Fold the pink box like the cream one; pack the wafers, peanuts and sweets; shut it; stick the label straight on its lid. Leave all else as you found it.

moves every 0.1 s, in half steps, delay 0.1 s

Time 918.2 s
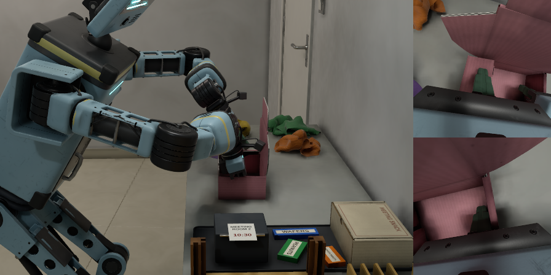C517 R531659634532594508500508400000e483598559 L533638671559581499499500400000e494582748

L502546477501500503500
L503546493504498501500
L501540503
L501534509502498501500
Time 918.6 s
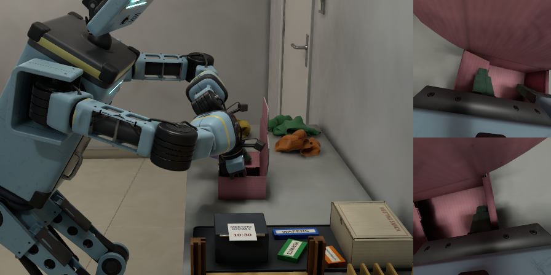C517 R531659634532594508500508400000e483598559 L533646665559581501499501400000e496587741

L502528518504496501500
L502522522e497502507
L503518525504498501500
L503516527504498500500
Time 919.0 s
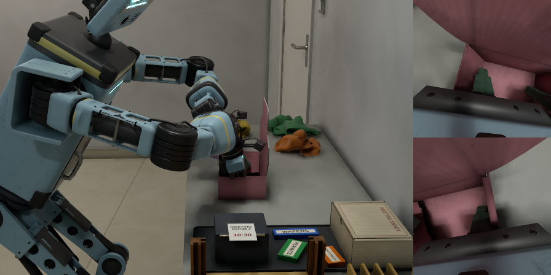C517 R531659634532594508500508400000e483598559 L533652668559581504501504400000e496590741

L503514527504496500500
L503516527504496501500
L502516522504496501500
L502518518
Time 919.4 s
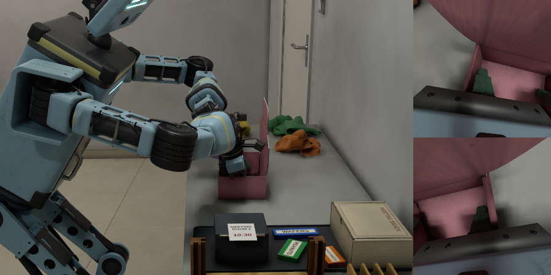C517 R531659634532594508500509400000e483598559 L533654672559580506503505400000e495590744

L503526514
L504534512
L502536511
L503538510
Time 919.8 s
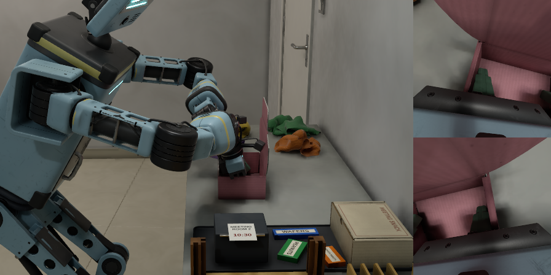C517 R531659634532594508500509400000e483598560 L533656673559580507504506400000e495592744

L502538505e499512497
L504534501
L504532500
hold
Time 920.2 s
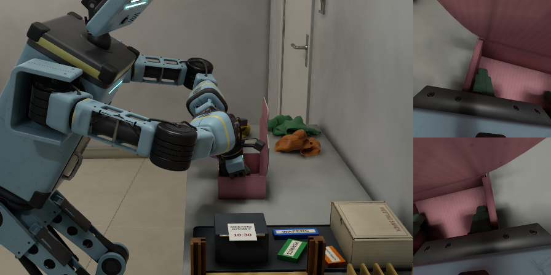C517 R531659634532594508500509400000e483598560 L533658673557582509504508400000e495592742

hold
L508510495497502492500
L507486488496504494500
L497452486493504502500
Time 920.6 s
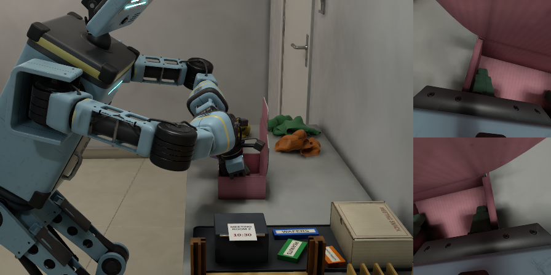C517 R531659634532594508500509400000e483598560 L533658673556583509504509400000e495592742

R499516497 L481422493491504512500e497452525
R493480497 L470410499490506520500
R484438496 L471412508489506524500
R484406498e504448489 L479420528488504525500
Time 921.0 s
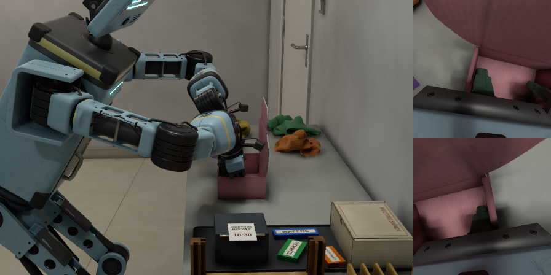C517 R530658634531595508500508400000e483597559 L529644672548588503499503400000e495584746

R483404494499500502540 L487434553489504528500
R493416472499500502540 L496448573489504530500
R506434445499500504540 L503458582489502530500
R521460422497500503530 L503462582489502530500
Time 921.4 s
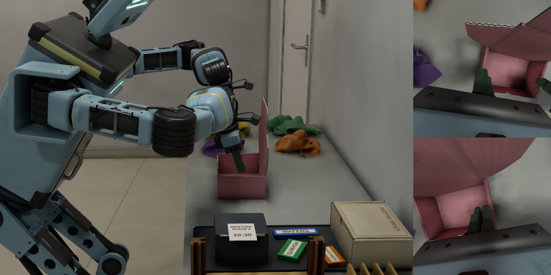C517 R527638631531595508500508400013e483587555 L526630682529595494497495400000e488577759

R529482411496500505500 L503462582489502530500e459488551
R535496406496500505500e472488451 L504462585489502530500e462488543
R540500406496500505500 L504466581489502528500e468494535
R545500410 L502480550494502517500
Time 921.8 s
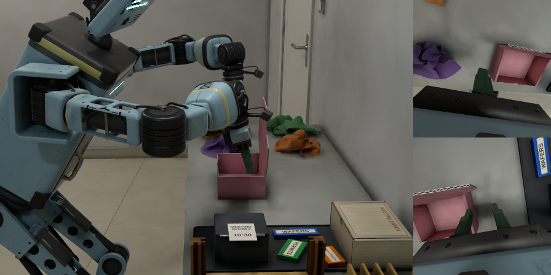C517 R533633613528596505499506400043e477583544 L527621700507599485497486401000e479575771

R546504411499500504500 L501494515
R546504411496500505500
R546504411496500505500
R548502411497500503500e493494491 L500502500500500500500
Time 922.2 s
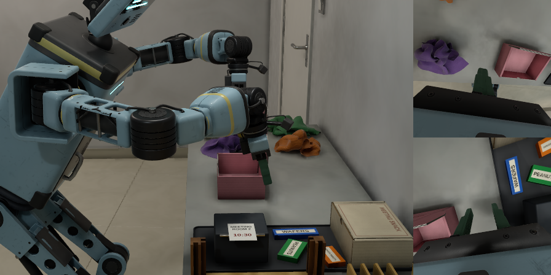C517 R543633593525597503499504400043e473583538 L528618706500598482498482402000e477575773

R548504413497500503500e499492497
R544510416497500503500
R541520426497500503500
R527536450
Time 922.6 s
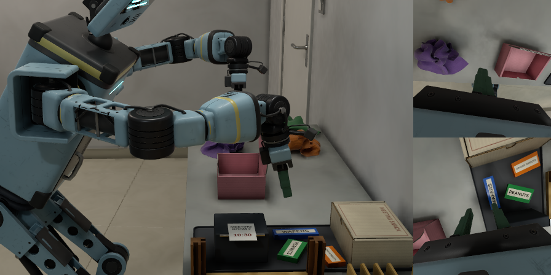C517 R552634574522598501500501400043e472583537 L528618706500598482498482402000e477575773

R513552477
R503552493
R503540499
R500522500
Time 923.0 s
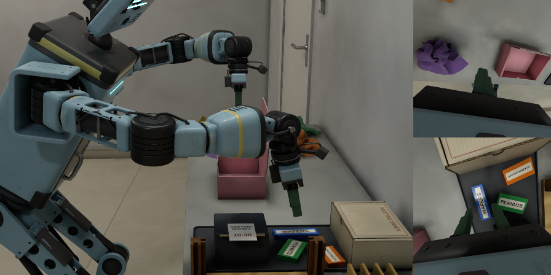C517 R556644567521598500500500400043e473587538 L528618706500598482498482402000e477575773

R499508502
hold
hold
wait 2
R498500499
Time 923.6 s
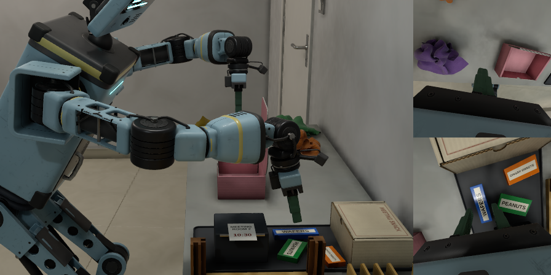C517 R556647567521598500500500400043e473588538 L528618706500598482498482402000e477575773

hold
hold
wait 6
R503526503500494500508
R505550504500488500500
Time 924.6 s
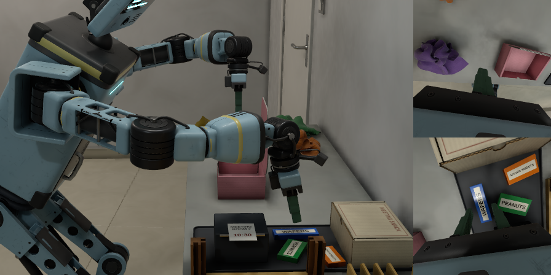C517 R556646567521598500500500400043e473588538 L528618706500598482498482402000e477575773

R503550503500490500500e503516508
R502530501
R500518500
R500518500
